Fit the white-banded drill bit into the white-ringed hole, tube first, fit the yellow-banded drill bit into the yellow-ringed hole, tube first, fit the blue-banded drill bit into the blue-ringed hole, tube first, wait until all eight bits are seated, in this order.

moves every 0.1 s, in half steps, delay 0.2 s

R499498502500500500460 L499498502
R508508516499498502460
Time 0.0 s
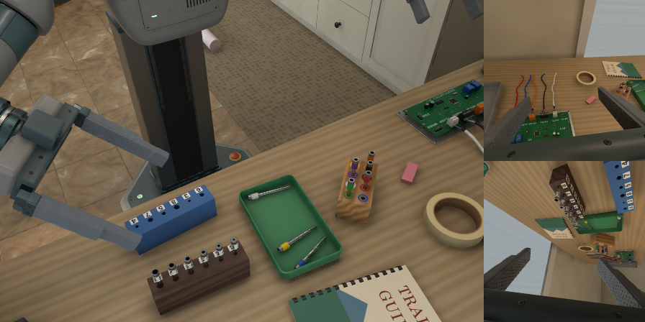C546 R464612341583555489511502599128e352629382 L592609443523554419410481461128e596577580

R525524537498494506460
R545544564499488512460
R562560586499482519460
R573572601499476522472
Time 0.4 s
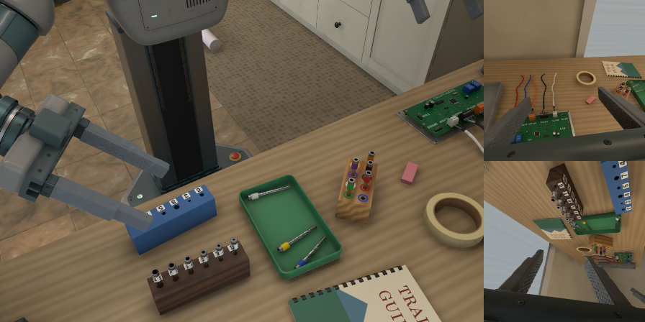C546 R466614344582557490510503599065e353629382 L592609443523554419410481461128e596577580

R577578609499472526500
R577582609499470529500
R576582608499468529500
R574586606499466529500
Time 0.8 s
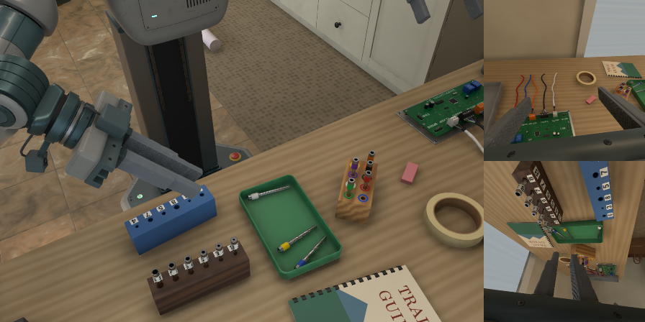C546 R477625359575566500497504600022e361632379 L592609443523554419410481461128e596577580

R573590605500464527500
R563588591501468523500
R548582571502476518500
R529562545502484511500
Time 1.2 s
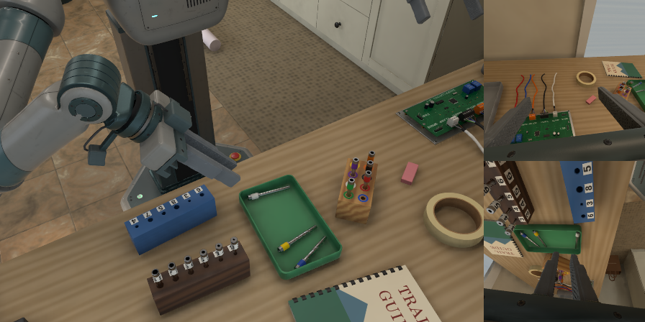C546 R489639375563577512478502598022e376635376 L592609443523554419410481461128e596577580

R513538524
R503516510
hold
hold
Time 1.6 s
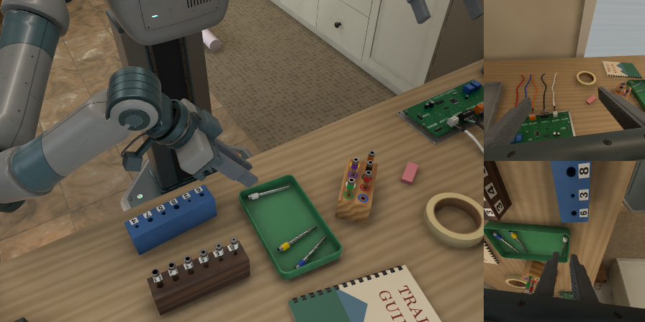C546 R495649383556581518469500595022e384638376 L592609443523554419410481461128e596577580

L497498500
hold
hold
R496496502
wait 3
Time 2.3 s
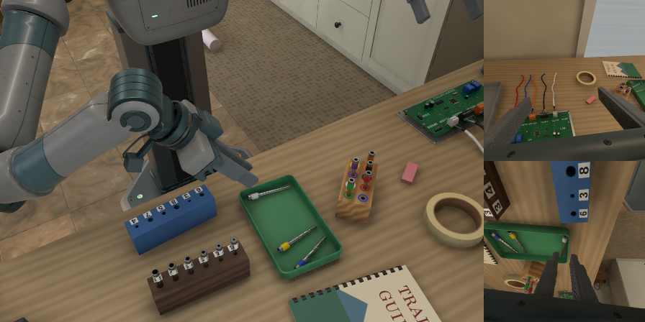C546 R495649383556581518469500595022e385639376 L592609443523554419410481461128e596577580

R499500502500500500478
R512510501
R529522501500502500500
R542532503
R547536504
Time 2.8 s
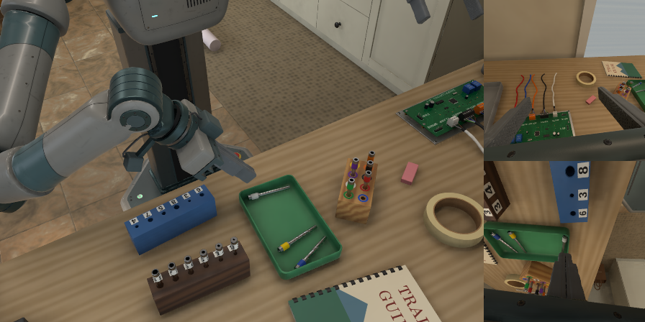C546 R495649383556581518469500595000e385639376 L592609443523554419410481461128e596577580

R533538501
R518536503e515526513
R505532503
R498526506
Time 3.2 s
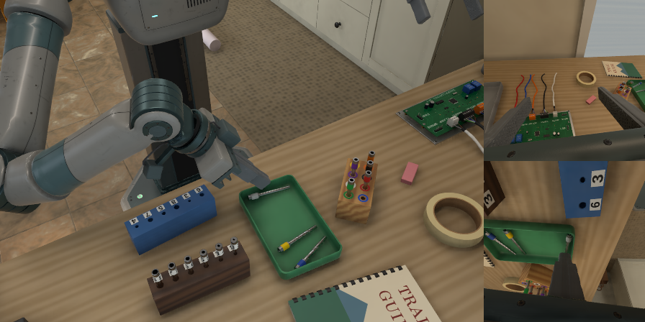C546 R502655383556581518470499595000e390642377 L592609443523554419410481461128e596577580

R497520505
R496516502
R497510500
R498504496
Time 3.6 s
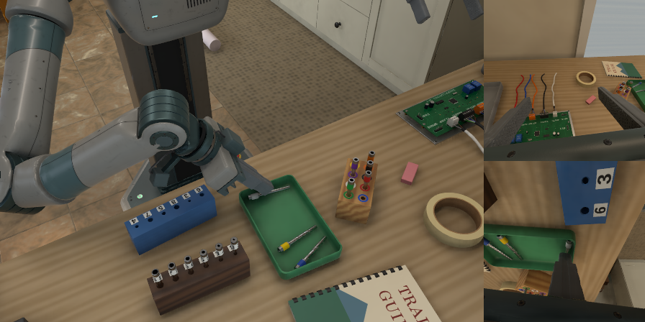C546 R503660384556581518470500595000e390645379 L592609443523554419410481461128e596577580

R502500487
R505498476
R505490479
R502484487
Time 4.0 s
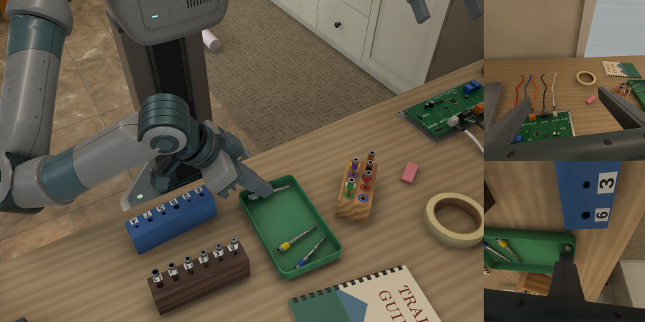C546 R503661383556581518470500595000e390645380 L592609443523554419410481461128e596577580

R498482499
R495488507
R493496517
R491504523
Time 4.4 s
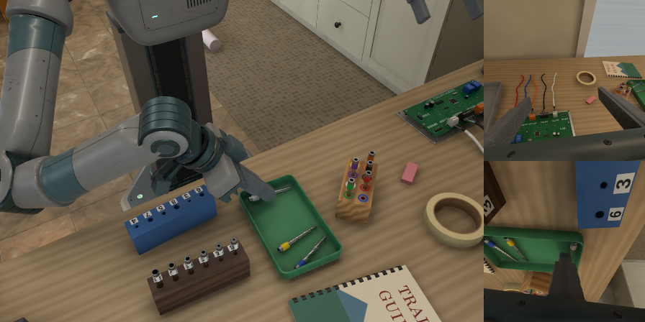C546 R504659380556581518470500595000e391644379 L592609443523554419410481461128e596577580

R491510520
R494512513
R498510503
R500506497
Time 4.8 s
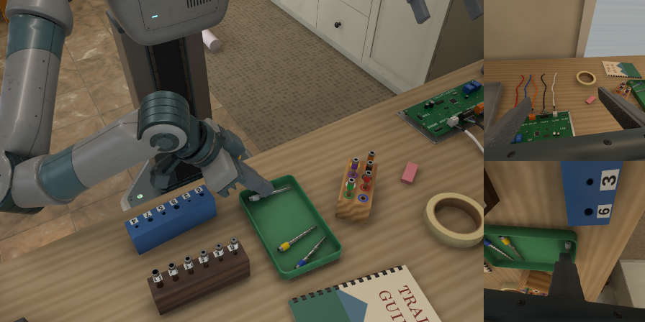C546 R503660383556581518470500595000e390645379 L592609443523554419410481461128e596577580

R503502490
R504500483
R505500479
R506498477
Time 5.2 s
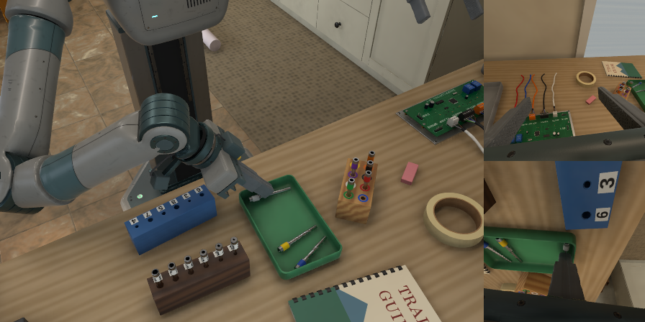C546 R503661383556581518470500595000e390645379 L592609443523554419410481461128e596577580

R504492483
R503484490
R501482496
hold
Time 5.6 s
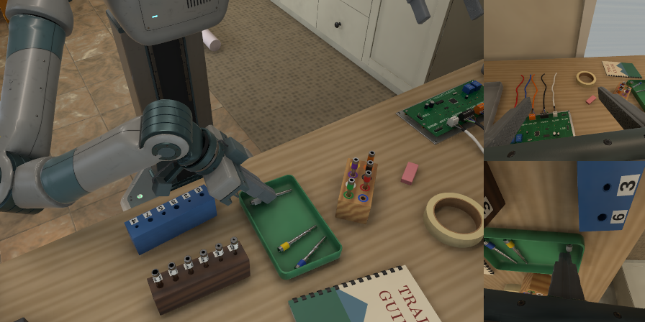C546 R504661380556581518470499595000e391644379 L592609443523554419410481461128e596577580

R497494500
hold
hold
R487484498500500500522
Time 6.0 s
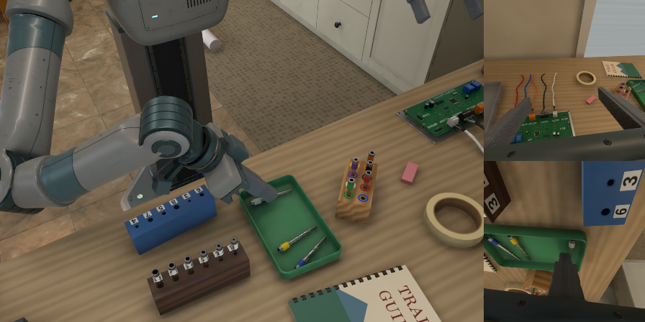C546 R504659379556581518470500595000e392643378 L592609443523554419410481461128e596577580

R476474495
R467472494500488500500
R465482497500478500500
R474490499500478500500
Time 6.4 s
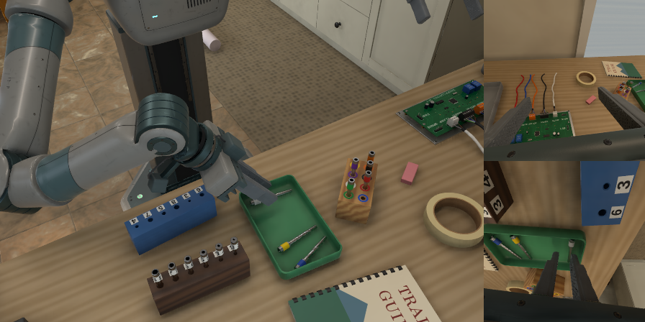C546 R503657379556581518470500595022e391642378 L592609443523554419410481461128e596577580

hold
hold
hold
hold
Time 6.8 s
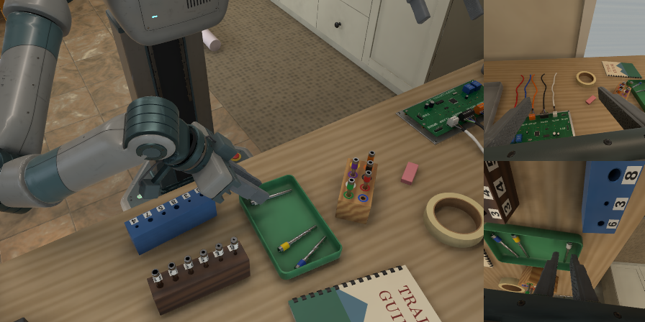C546 R499655378554581523460500592022e389640376 L592609443523554419410481461128e596577580

R495500504500504497497
R495500507501506496497
R494508508
R497516505501504498500
R498526503
